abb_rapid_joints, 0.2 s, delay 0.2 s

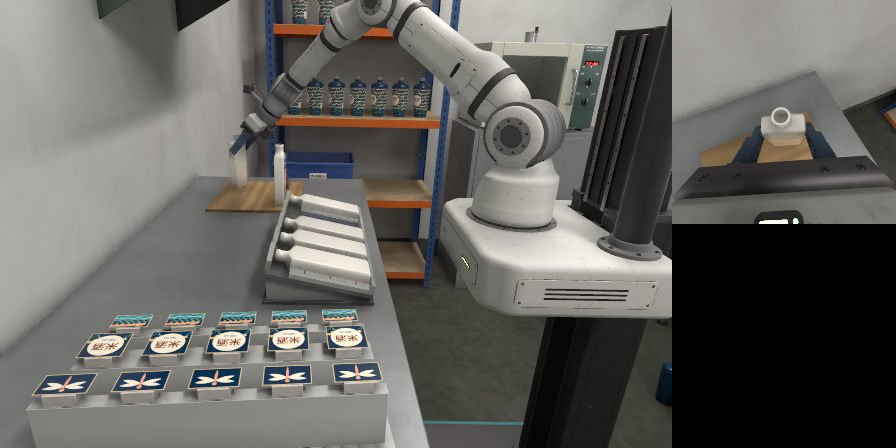R joints 43 50 78 52 22 -69, 675 -483 130, 63 -19 -75, -29 -96 -1, 58. Torso joints 543. Base. Camera 405 810 383, -1 -94 -35, -100 0 2
MoveAbsJ [42.9,49.6,77.9,51.7,22.0,-69.3], vmax, fine, tool0;
g_MoveTo 57.7;
Set_torso [542.6];
Set_base [0.0,0.0,0.0];

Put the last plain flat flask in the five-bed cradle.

MoveAbsJ [43.5,43.4,78.5,31.7,30.1,-51.7], vmax, fine, tool0;
g_MoveTo 47.9;
